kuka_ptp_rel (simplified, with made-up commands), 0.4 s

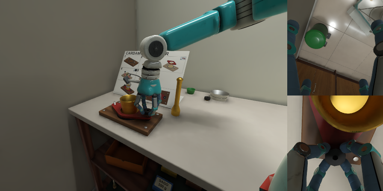R joints 73 72 -87 117 81 -66 167, 407 -296 58, 5 2 -100, -26 -97 -3, 26, tips 0 -19 123, 19 0 123, 0 20 123, -19 0 122. L joints 76 81 -41 120 -68 109 -28, 352 319 319, 0 0 -100, 0 -100 0, 126, tips 0 73 123, 73 0 123, 0 -73 123, -73 0 123. Torso joints 457. Base. Head -40 23. Camera 148 -59 266, 71 -59 -39, -64 -77 0

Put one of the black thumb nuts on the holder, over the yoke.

R: PTP_REL {A1 2.43, A2 0.95, A3 -2.60, A4 1.01, A5 0.02, A6 1.98, A7 -34.65}
R: GRIP(32.0)
R: SET_thumb({thumb_x 0.0, thumb_y -15.7, thumb_z 5.0})
R: SET_index({index_x 21.6, index_y 0.0, index_z 9.1})
R: SET_middle({middle_x -1.0, middle_y 22.0, middle_z 8.5})
R: SET_ring({ring_x -20.9, ring_y 0.0, ring_z 8.5})
L: PTP_REL {A1 -1.48, A2 -0.59, A3 1.43, A4 0.24, A5 -0.57, A6 0.46, A7 0.33}
SET_torso({t1 2.9})
